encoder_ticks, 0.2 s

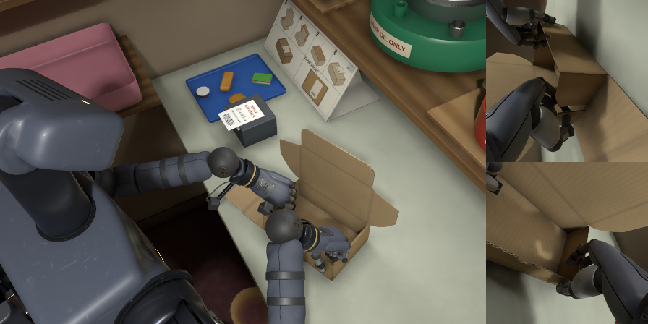R joints 13 14 -41 114 -15 -100 37, 443 -127 51, -10 -26 -96, 99 -11 -7, 21, tips 13 28 127, 15 83 125, 6 46 64, -10 43 56, -21 42 51. L joints 13 25 -36 104 37 -50 -61, 508 75 29, 58 4 -81, -9 100 -1, 0, tips 15 -37 106, 19 -50 108, 7 -45 62, -10 -43 56, -22 -41 51. Torso joints 756. Base. Camera 42 -448 1064, 35 52 -78, 76 -65 -10
2192,2204,1587,3340,1881,907,2472,21,13,28,127,15,83,125,6,46,64,-10,43,56,-21,42,51,2193,2336,1642,3235,2470,1482,1357,0,15,-37,106,19,-50,108,7,-45,62,-10,-43,56,-22,-41,51,756,0,0,2048

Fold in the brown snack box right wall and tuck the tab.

2189,2207,1594,3327,1887,912,2474,22,13,28,127,13,82,125,6,46,64,-10,43,56,-21,41,52,2192,2334,1639,3221,2469,1485,1353,0,20,-56,95,23,-33,95,7,-45,63,-10,-43,56,-22,-41,51,755,0,0,2048
